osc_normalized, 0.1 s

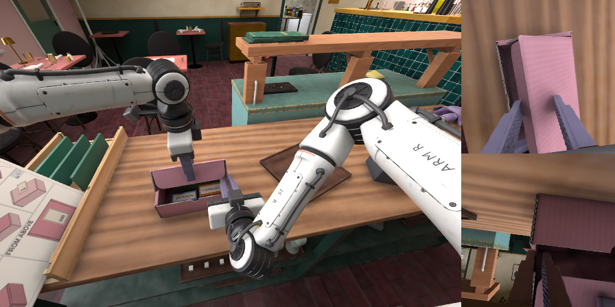R 488 -75 93, 94 0 -34, 1 100 2, 12. L 508 26 146, 13 0 -99, 99 1 13, 49. Base. Head -12 42. Camera 152 -18 511, 73 -16 -67, -21 -98 0

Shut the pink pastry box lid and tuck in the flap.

[0.002, 0.002, -0.002, 0.000, 0.000, 0.000, 0.81, 0.000, 0.000, 0.000, -0.002, 0.003, 0.000, 0.25, 0.000, 0.000, 0.000, 0.000, 0.000]
